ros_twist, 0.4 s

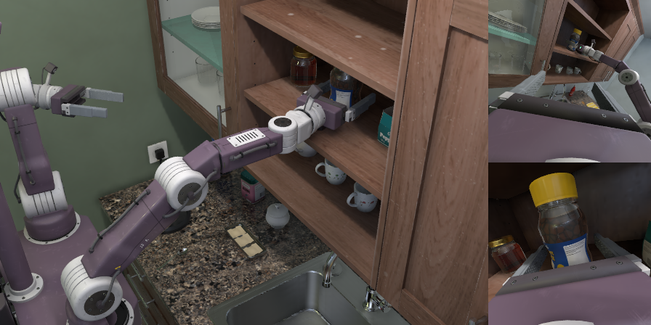R 790 -120 760, 96 28 0, 28 -96 0, 110. L 299 267 699, 75 -66 -7, -64 -75 16, 110. Camera -75 -1086 1446, 41 71 -57, 86 -52 -3

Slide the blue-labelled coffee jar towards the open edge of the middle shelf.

right_twist: {linear: {x: -0.001, y: 0.002, z: -0.001}, angular: {x: 0.00, y: 0.00, z: 0.00}}
right_gripper: {position: 0.070}
left_twist: {linear: {x: 0.000, y: 0.000, z: 0.000}, angular: {x: 0.00, y: 0.00, z: 0.00}}
left_gripper: {position: 0.110}
